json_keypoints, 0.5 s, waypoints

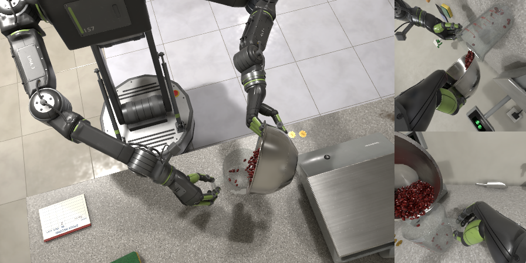R 644 192 114, -10 74 -67, 99 14 1, 17, tips 15 31 125, 21 62 125, 4 63 125, -12 57 122, -28 59 110. L 595 390 253, 84 54 -6, -52 84 16, 0, tips 15 -37 123, 22 -48 124, 4 -48 124, -12 -53 122, -28 -61 108. Camera 861 125 1086, -37 7 -93, 27 96 -4
{"right": {"points": [656.1, 103.8, 193.8, 626.0, 189.6, 113.4, 662.4, 194.7, 113.6], "thumb": [15.4, 31.0, 124.9], "index": [21.2, 62.4, 125.4], "middle": [3.7, 63.1, 125.5], "ring": [-12.5, 57.0, 122.0], "little": [-27.5, 59.0, 109.6]}, "left": {"points": [493.6, 325.2, 259.2, 589.3, 398.1, 254.2, 599.8, 381.4, 250.9], "thumb": [14.8, -36.7, 122.5], "index": [21.8, -48.4, 124.1], "middle": [3.8, -48.5, 124.1], "ring": [-12.2, -52.8, 121.7], "little": [-27.7, -61.3, 108.5]}}

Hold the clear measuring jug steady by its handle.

{"right": {"points": [656.1, 103.8, 193.9, 633.3, 190.7, 113.6, 654.9, 193.7, 113.7], "thumb": [15.2, 36.9, 123.0], "index": [21.0, 61.3, 124.6], "middle": [3.9, 59.5, 124.4], "ring": [-12.5, 57.1, 122.0]}, "left": {"points": [493.6, 324.7, 259.9, 589.3, 397.7, 255.3, 599.8, 381.0, 252.3], "thumb": [18.5, -69.9, 105.4], "index": [19.3, -34.0, 117.0], "middle": [5.2, -37.9, 117.2], "ring": [-11.2, -43.8, 116.7], "little": [-29.6, -60.3, 108.5]}}
